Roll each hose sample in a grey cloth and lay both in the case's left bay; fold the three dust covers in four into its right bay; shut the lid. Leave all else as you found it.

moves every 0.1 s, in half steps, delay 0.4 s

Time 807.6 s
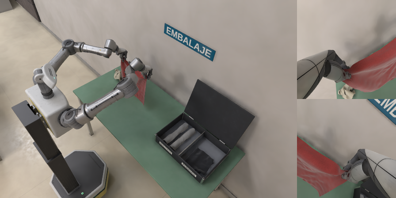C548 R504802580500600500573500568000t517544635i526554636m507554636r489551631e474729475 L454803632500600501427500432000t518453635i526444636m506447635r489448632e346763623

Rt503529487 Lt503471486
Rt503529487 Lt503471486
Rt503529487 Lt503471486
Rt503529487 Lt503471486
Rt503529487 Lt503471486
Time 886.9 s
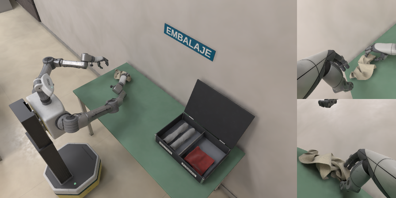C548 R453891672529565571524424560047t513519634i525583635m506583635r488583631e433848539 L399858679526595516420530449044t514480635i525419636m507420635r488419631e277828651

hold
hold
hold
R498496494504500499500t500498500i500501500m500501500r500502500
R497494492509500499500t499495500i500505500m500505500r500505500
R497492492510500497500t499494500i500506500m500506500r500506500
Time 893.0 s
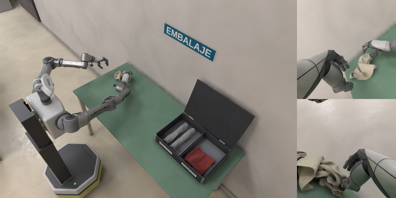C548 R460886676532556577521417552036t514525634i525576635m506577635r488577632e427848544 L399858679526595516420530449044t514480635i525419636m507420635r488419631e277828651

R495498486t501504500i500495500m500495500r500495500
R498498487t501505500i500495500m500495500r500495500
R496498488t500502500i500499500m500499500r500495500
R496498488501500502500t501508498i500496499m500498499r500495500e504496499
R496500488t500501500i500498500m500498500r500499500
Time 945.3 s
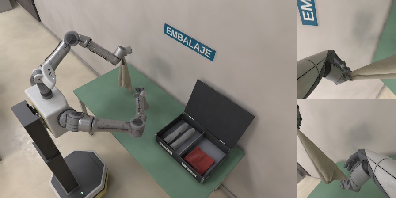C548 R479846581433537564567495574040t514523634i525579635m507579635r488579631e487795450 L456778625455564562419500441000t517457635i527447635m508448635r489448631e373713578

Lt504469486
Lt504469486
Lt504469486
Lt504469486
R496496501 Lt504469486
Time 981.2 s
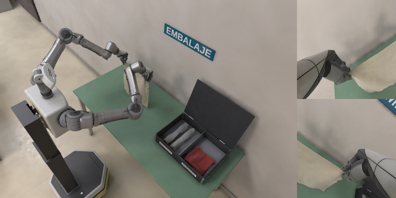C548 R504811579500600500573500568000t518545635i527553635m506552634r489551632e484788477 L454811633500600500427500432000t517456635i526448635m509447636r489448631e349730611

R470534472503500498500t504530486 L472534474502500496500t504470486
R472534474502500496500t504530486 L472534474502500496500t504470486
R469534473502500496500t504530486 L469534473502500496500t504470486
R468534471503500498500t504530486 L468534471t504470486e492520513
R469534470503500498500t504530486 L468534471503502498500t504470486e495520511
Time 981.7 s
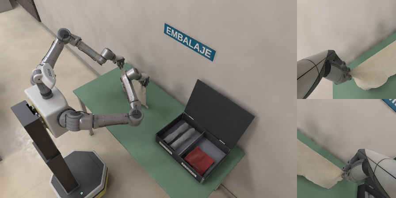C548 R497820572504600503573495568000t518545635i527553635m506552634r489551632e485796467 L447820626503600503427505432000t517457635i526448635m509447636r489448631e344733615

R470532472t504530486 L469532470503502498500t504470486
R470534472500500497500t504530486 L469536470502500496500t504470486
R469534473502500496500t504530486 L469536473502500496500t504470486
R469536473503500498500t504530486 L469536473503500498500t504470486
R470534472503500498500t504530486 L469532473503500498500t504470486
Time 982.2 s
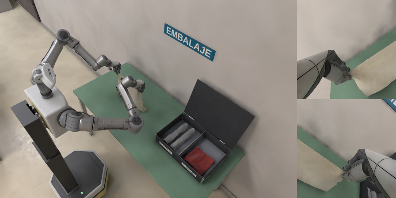C548 R489830565507600506573491568000t518545635i527553635m506552634r489551632e484804459 L439829619506600506427509432000t517457635i526448635m509447636r489448631e340739619

R470534472502500496500t504530486 L468534471502500496500t504470486e499526508
R470532472502500496500t504530486 L469534473502500496500t504470486e500524507
R469534470502500496500t504530486 L470534472t504470486e501532509
R469534470503500498500t504530486 L470536472503500498500t504470486e503536510
R469534473503500498500t504530486 L469534473t504470486
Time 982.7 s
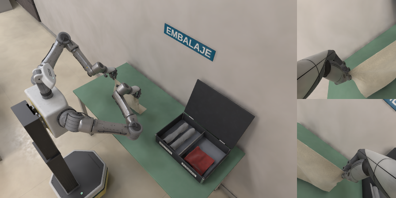C548 R481840558510599509573486567000t518545635i527553635m506552634r489551632e482812452 L431839611510599509428514432000t517457635i526448635m508447636r489448631e337747622

R469534473502500496500t504530486 L468534471502500496500t504470486
R468534471502500496500t504530486e489524478 L468534471502500496500t504470486
R468534471502500496500t504530486 L468534471503500498500t504470486
R469534470503500498500t504530486 L469534470503500498500t504470486e510538503
R469534470503500498500t504530486 L469534470502500496500t504470486e508534504
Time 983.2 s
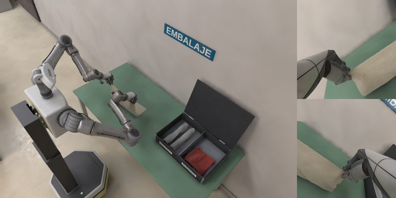C548 R473849550513598512572482567000t518545635i527553635m506552634r489551632e479820445 L423849604513598512428517433000t517457635i526448635m508447636r489448631e337756625

R468534471502500496500t504530486 L468534469502500496500t504470486
R468534471502500496500t504530486 L466534470505500497500t504470486
R468534471t504530486 L468534471t504469486
R468534471503500498500t504530486 L468534471503500498500t504469486e493564505
R469534470503500498500t504530486 L468536471502500496500t504469486e488568504
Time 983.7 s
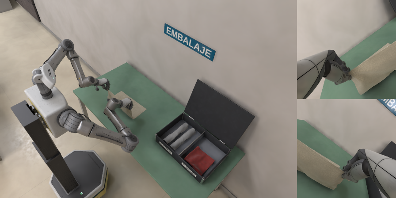C548 R465859543517597515572478566000t518545635i527553635m506552634r489551632e474828438 L415859596516598514429522433000t517457635i526449635m508447636r489448631e338766626

R469532470502500496500t504530486 L468532471t504469486e493556500
R468528471t504530486 L468526471502500499500t504469486e494548499
R468524471500500500500t504530486 L468526471t504469486e484558499
R469522470t504530486 L468526471t504469486e483558497
R468524469t504530486 L468524471t504469486e492546496
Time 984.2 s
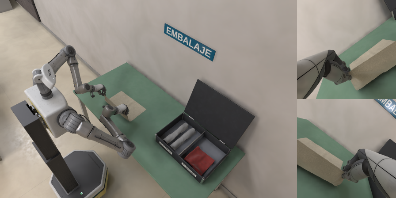C548 R457868535519597517571474566000t518545635i527553635m506552634r489551632e468835431 L406868589519597517430525434000t517457635i526449635m508447636r489448631e337782627

R468524471t504530486 L469522470t504469486e500538493
R478518479t504530486 L477518477t504469486e501526494
R490508490t504530486 L487508489t504469486
Rt504530486 Lt504469486
Rt504530486 Lt504469486
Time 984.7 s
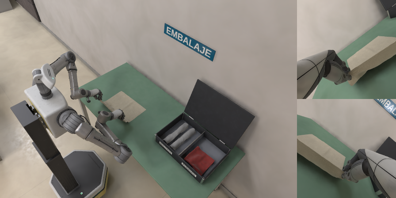C548 R448875527520597517571474566000t518545635i527553635m506552634r489551632e463840424 L398875581519597518430526434000t517457635i526449635m508447636r489448631e335796626

Rt504530486 Lt504469486
Rt504530486 Lt504469486
R497498500t504530486 Lt504469486
Rt504530486 Lt504469486
R498500501t504530486 Lt504469486
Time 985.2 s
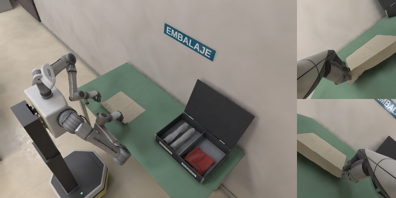C548 R447876526519597517571474566000t518545635i527553635m506552634r489551632e462841423 L397876579519597518430526434000t517457635i526449635m508447636r489448631e335797625

Rt504530486 Lt504469486
Rt504530486 Lt504469486
Rt504530486 Lt504469486
Rt504530486 Lt504469486
Rt504530486 Lt504469486
Rt504530486 Lt504469486
Rt504530486 Lt504469486
Rt504530486 Lt504469486
Rt504530486 Lt504469486
R500496500t504530486 L501496502t504469486
R511486509498498504500t504530486 L514484512496500505500t504469486
R524476520493496507500t504530486 L527474520491498509500t504469486
R529472524491496509500t504530486e535466529 L529470524490496510500t504469486e503442508
R529474524491498509500t504530486e535464529 L529468524490496510500t504469486
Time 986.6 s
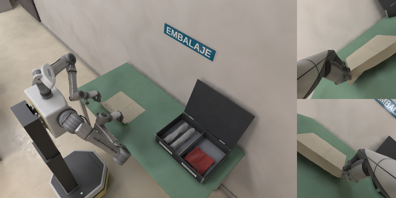C548 R447876526519597517571474566000t518545635i527553635m506552634r489551632e462841424 L397876580519597518430526434000t517457635i526449635m508447636r489448631e335797625

R529472524493498507500t504530486 L530466525490498510500t504469486
R528470522493496507500t504530486 L529468524491498509500t504470486
R528472522493496507500t504530486 L531476527491498509500t504470486
R529476524493498507500t504530486 L535484532491498509500t504470486
R534482530491498509500t504530486 L534488535493500507500t504470486e504464499
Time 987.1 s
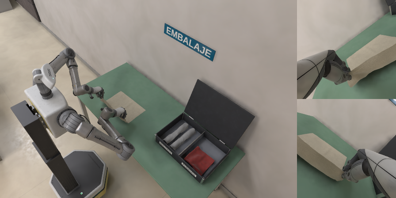C548 R455870533511599511571485569000t518545635i527553635m506552634r489551632e470833430 L405869586509599509429513430000t517457635i526448635m508447636r489448631e335782627

R535488536491500509500t504530486 L533490536493500507500t504470486e508466497
R537490538493500507500t504530486 L533492536493500507500t504470486e509474496
R537490538493500507500t504530486 L533494536493500507500t504470486e512476496
R537492538493500507500t504530486 L533498533492500506500t504470486
R535494536493500507500t504530486 L529504531493500505500t504470486
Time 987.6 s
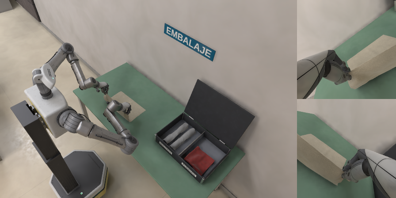C548 R463865540503600503570496571000t518545635i527553635m506552634r489551632e476825438 L414865595501600501430501429000t517457635i526448635m508447636r489448631e336772627

R530504532493500507500t504530486 L526512526496500505500t504470486
R527514528493500505500t504530486 L525516524496500505500t504470486
R526520526495500503500t504530486 L525518524495500503500t504470486
R526518526496500505500t504530486 L523516525495500503500t504470486
R526518526495500503500t504530486 L523518525496500505500t504470486
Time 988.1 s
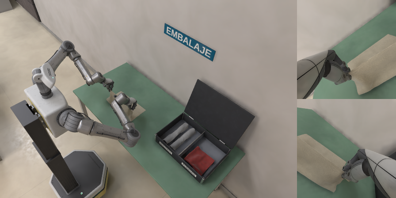C548 R473865550495600495570507571000t518545635i527553635m506552635r489551632e479819447 L423866603494600494430492429000t517456635i526448635m509447636r489448631e339769626

R524518527495500503500t504530486 L525518524496500505500t504470486e527504490
R527520528496500505500t504530486e503496535 L525520524495500503500t504470486e531506488
R526522526496500505500t504530486 L523522523495500503500t504470486
R525524524495500503500t504530486 L521528522496500505500t504470486
R519534521495500503500t504530486 L517534520496500505500t504470486
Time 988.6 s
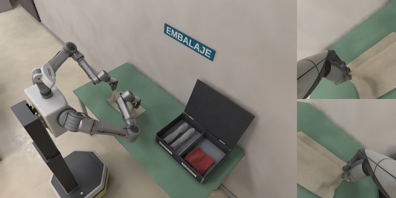C548 R481871558490599490569514571000t518546635i527553636m506552635r489551632e479819456 L430872611489599489430485430000t517456635i526448635m509447636r489448631e345771624

R519536521496500505500t504530486 L518534519495500503500t504470486
R519536521495500503500t504530486 L518534519495500503500t504470486
R519536521495500503500t504530486 L518534519498500504500t504470486
R518536519495500503500t504530486 L515532518498498504500t504470486
R515532514t504530486 L511530512t504470486
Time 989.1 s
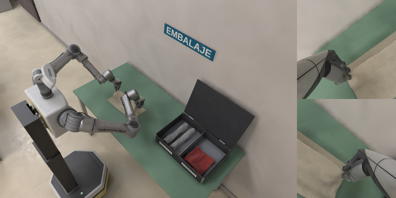C548 R487879565484598485568522570000t518546635i527553636m506552635r489551632e477820465 L436880617484597484431478431000t517456635i526448635m509447636r489448631e352775622

R509530509t504530486 L507526507500500500500t504470486
R506530505t504530486 L506526505t504470486e522522487
R506526505t504530486 L506524505t504470486e518522487
R502514503t504530486 L502514503t504470486e511518492
Rt504530486 Lt504470486
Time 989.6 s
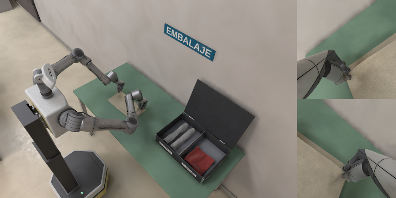C548 R492889569482596481567526569000t518546635i527554636m506552635r489551632e474822472 L440890621481596481432474431000t517456635i526448635m509447636r489448631e357782619

Rt504530486 Lt504470486
Rt504530486 Lt504470486
R499498498t504530486 Lt504470486
Rt504530486 L499498498t504470486
Rt504530486 Lt504470486
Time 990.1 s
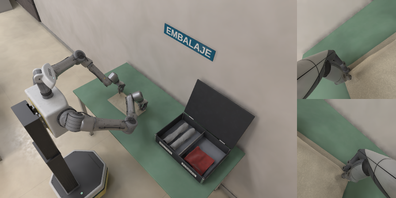C548 R493893571482597481567526569000t518546635i527554636m506552635r489551632e473824474 L441893622482597482432474431000t517456635i526448635m509447636r489448631e359785618

Rt504530486 Lt504470486
Rt504530486 Lt504470486
Rt504530486 Lt504470486
Rt504530486 Lt504470486
Rt504530486 Lt504470486
Rt503529486 Lt504470486
R500498500t502522490i495488494m500496497r500503500 L497500500t502478490i496510495m497506495r500497500
R501500502t500505497i498501499m500505500r500509500 L498500501t500494497i498498499m498497498r500491500
R501500502t499492499i498511500m500512500r500510500 L501502502t499507499i500488501m499489499r500488500
R503500500t499497500i498503500m500503501r500503500 L501502502t500501501i498497500m500499500r500497500
R504500502501502502500t499495501i498501499m500504501r500502500 L501500502t499504501i498497500m500497500r500498500
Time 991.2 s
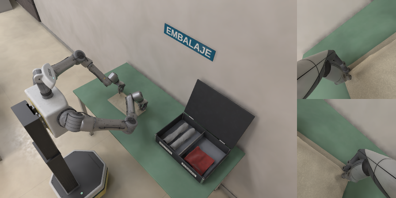C548 R493893571482597481567526569000t518546635i527554636m506552635r489552632e473824474 L441893622482597482432474431000t517456634i527447635m508446636r489448631e359785618

R502498503t499495501i499502500m500503501r500504500 L501498502t499504501i499497500m500497500r500497500
R502498503500500500500t499492500i500507500m500508500r500509500 L501498502t499508500i500492500m500492500r500492500
R502498503t498490500i500510500m500510500r500510500 L501498502t498510500i500490500m500490500r500490500
R502498503t499491500i500509500m500509500r500509500 L502498503t499509500i500491500m500492500r500491500
R504496502t500500501i500501500m500499500r500500499 L502498503t500499500i500501500m500501500r500501500
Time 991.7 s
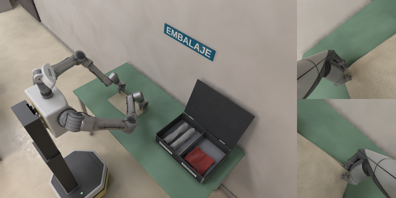C548 R494894572481596482568526569003t517541634i524560635m506560635r489560631e472824475 L442894623482597482432474431003t517459634i524440636m507440635r489439631e360785617

R506496505502500499500t500499500i500501500m501500500r500501500 L505496507502500499500t500500499i500501500m499500500r500501500
R510494510502500496500t500497500i500503500m500503500r500503500 L510494510502500496500t500502500i500498500m500497500r500498500
R511492512504500495500i500505500m500506500r500506500 L512492514504500495500t499506500i500494500m500494500r500494500
R511492512r500504500 L512492514
R511492512503500498500 L511492512503500498500
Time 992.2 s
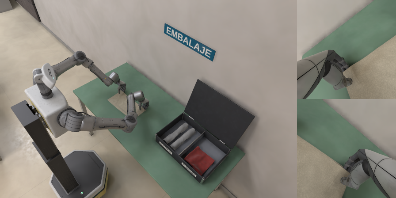C548 R496894573481597482568526569019t516533635i525568635m506568635r489569631e472823477 L443894625482597482432474431018t516467634i525432636m507432635r489432631e361786616

R513490511505500497500 L511490509505500497500t500500499i500500499m500501500r501500500
R507480507505500494500t499497500i500503500m500503500r500503500 L507480507505500494500t500503500i500497500m500497500r500497500
R501468502507500493500 L501468502507500493500i500497500
R497460500509500491500i500503500e512488486 L497460500509500491500
R496460498509500491500 L496460498507500493500e489482508
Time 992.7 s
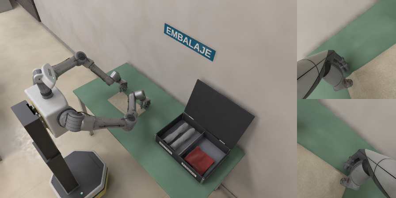C548 R500892577485598485568522570029t515528635i525573635m506574635r489574631e471823480 L447892629485598485431479431029t515472634i525427636m507427635r489426631e362787616

R499462498507500493500 L498462497507500493500e492480506
R499464498507500493500 L498464497507500493500
R493460493507500495500t499496500i500503500m500503500r500503500 L493462493505500494500t499503500i500497500m500497500r500497500
R488458486507500495500 L486458488505500494500
R484456484505500494500 L484456484505500494500
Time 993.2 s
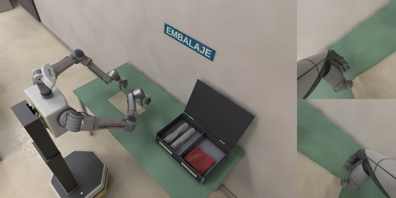C548 R500883578492599492570511571035t514525635i525577636m507577635r489577631e474820475 L448883629492599492430489429035t514475634i525424636m507424636r489423631e357781619

R483456483504500495500 L484456484504500495500
R484458484505500497500e505496494 L484458484505500497500e486474505
R485460486505500497500e508490484 L484460484505500497500e488476504
R490474490503500498500 L489474491503500498500e492488503
Le500498500
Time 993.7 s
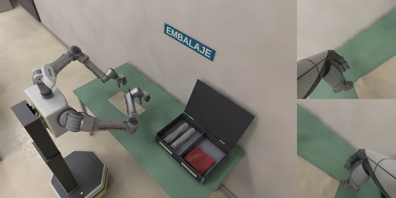C548 R498872575498600498570503571042t514522635i525580636m507579635r488580631e477818468 L445872627498600498430497429041t514478634i525421636m507421636r489420631e350776622

hold
hold
L499498498
hold
hold
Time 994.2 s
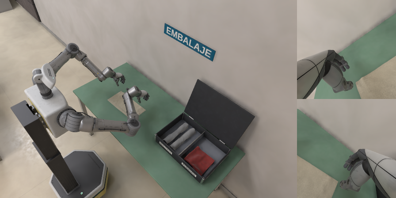C548 R496867573499600500570500571042t514522635i525580636m507580635r488580631e478817465 L443866625500600500430500429041t514478634i525421636m507421636r489420631e348772623

hold
hold
R491500504502484499500 L497502485500514500500
R484504512500470497500 L495504472502528499500
R482504513499466498500 L493504466502534499500
R482504513500466500500 L493504466500534500500e494500502
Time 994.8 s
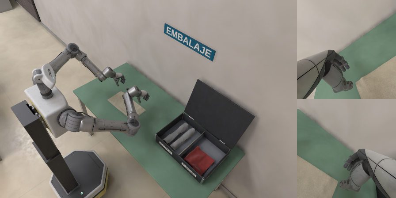C548 R496866573499600500570500571042t514522635i525580636m507580635r488580631e478817465 L443866625500600500430500429041t514478634i525421636m507421636r489420631e348772623

R482504513500466500500 L494504467500534500500e500494500
R484504512500466500500 L494504467501534502500e500498500
R485502513502466499500 L493506466501534502500e500502500
R482506513500468500500 L493508466500534500500e500502500
R482502513500468500500 L494502467500534500500
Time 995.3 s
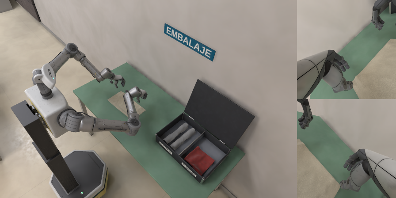C548 R492868577501600499545500589042t514522635i525580636m507580635r488580631e479814465 L442868617500600501412501453041t514478634i525421636m507421636r489420631e345772624

R482504513500466500500 L494504467500534500500
R482506513502466499500 L494504467500534500500
R482504513502466499500 L494506467500534500500
R484502512500466500500 L493506466500534500500
R482504513500466500500 L496506466500532500500
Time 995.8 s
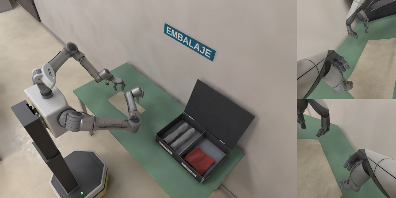C548 R487870581502600500514500599042t514522635i525580636m507580635r488580631e481810468 L441870608500600503401500484041t514478634i525421636m507421636r489420631e344771624

R475510517500466500500 L501510463502534499500
R468518518499466498500 L506518457502534499500
R467520519499466498500 L510520451502534499500
R469522519499466498500 L511520453502534499500
R469520519500466500500 L509520454502534499500
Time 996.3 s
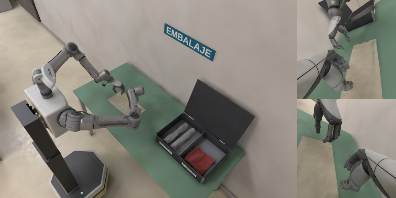C548 R482872585502600501482500598042t514522635i525580636m507580635r488580631e480806474 L441872599501600504401501516041t514478634i525421636m507421636r489420631e347770623

R469518519502466499500 L509520454502534499500
R468518520500466497500 L509522454500534500500
R467520519499468498500 L511522453500532500500
R467520519499466498500 L509522454502532499500
R471518518499468498500 L509518457500532497500
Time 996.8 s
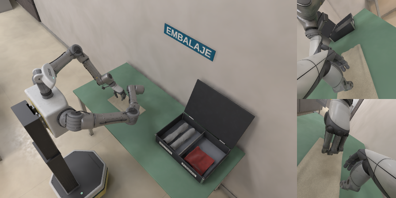C548 R474879591503600501451500587042t514522635i525580636m507580635r488580631e476808485 L444879586504600505412501548041t514478634i525421636m507421636r489420631e357772619

R481510511500480500500e474500540 L505510472500520497500
R491502501 L500502490500506500500
hold
hold
hold
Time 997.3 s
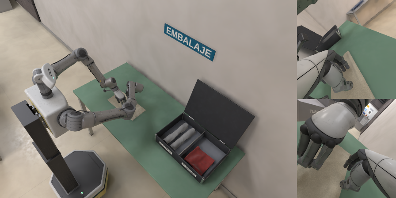C548 R467884596503600502429501570042t514522635i525580636m507580635r488580631e468811497 L447884576506600504429501570041t514478634i525421636m507421636r489420631e366775613

hold
R499512498 L499514498
R498528497 L498528497
R498534497 L496534498
R499532498 L497534500
R498532497502502499500 L498534497
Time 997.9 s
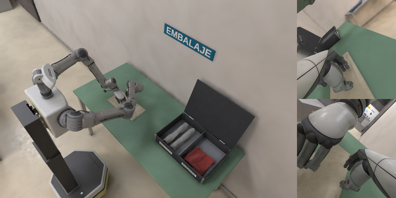C548 R467884596503600502429501570042t514522635i525580636m507580635r488580631e468811498 L447884576506600504429501570041t514478634i525421636m507421636r489420631e367776613

R498530497 L498530497
R498518497 L498518497
hold
hold
hold
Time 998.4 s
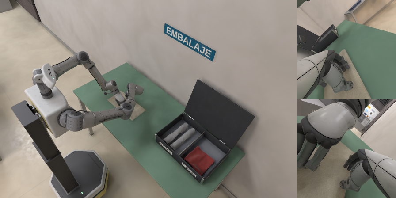C548 R467894596503600502429501571042t514522635i525580636m507580635r488580631e464816499 L447894575506600504429501570041t514478634i525421636m507421636r489420631e367785613

hold
hold
R499496496
hold
R498496497
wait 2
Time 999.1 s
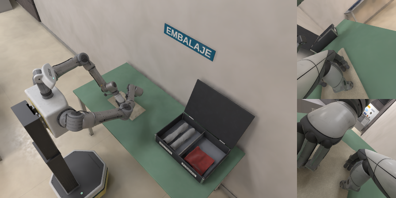C548 R467896596503600502429501571042t514522635i525580636m507580635r488580631e464817499 L447896575506600504428501570041t514478634i525421636m507421636r489420631e367786612

R498500497
R499502498 L497502500
R499504498
R498506497 L499502498
R498506497
R498508497 L499502498
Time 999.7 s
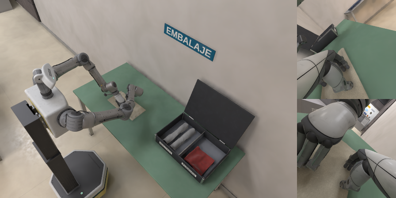C548 R467896596503600502429501571042t514522635i525580636m507580635r488580631e463817500 L446896575506600504428501570041t514478634i525421636m507421636r489420631e367786613

Rt500501499m500501500 L500504500
R498506497 L500506500
Li500499500
L498506501
Rt500501500
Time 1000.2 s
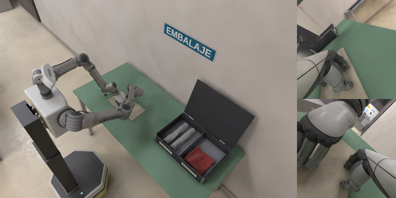C548 R467897596503600503429500571042t514521634i525579635m506579635r488580631e463817500 L447897575506600504429501570041t514478634i525421635m507421636r489420631e367787612

Ri501502500
Rm500502501
Rt500503500i500498500m500498500r500497500 Lt501496500i500503500m500504500r500504500
Rt501504500i500496500m500496500r500495500 Lt501495500i500504500m500505500r500505500
Li500505500m500505500r500505500
Rt501504500m500496500r500495500 L497504500t501495500i500505500m500506500r500505500
Ri500497500m500496500r500495500 Lt501495500i500505500m500506500r500505500
Rm500496501r500495500 Lt501495500i500505500m500506500r500505500
Rt501503500i500497500m500496500r500495500 Lt501495500i500505500m500506500r500505500
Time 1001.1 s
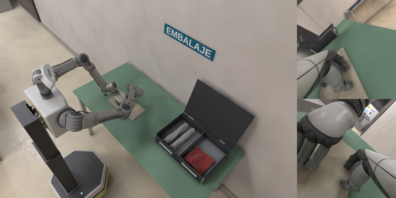C548 R467897596503600503429500571037t514524634i525577635m506577635r489576631e463817500 L447897575506600504429501570036t514476634i525423635m507424636r489424631e367787612

Rt501504500i500497500m500496500r500495500 Lt501495500i500505500m500506500r500505500
Rm500495500r500495500 Lt501495500i500505500m500506500r500505500
R499504496t501504500i500497500r500495500 Lt501494500i500505500m500506500r500505500
Rt501504500m500496500r500495500 Lt501494500i500505500m500506500r500505500
R499506496t501504500i500498501m500495500r500495500 Lt501493500i500506500m500506500r500505500
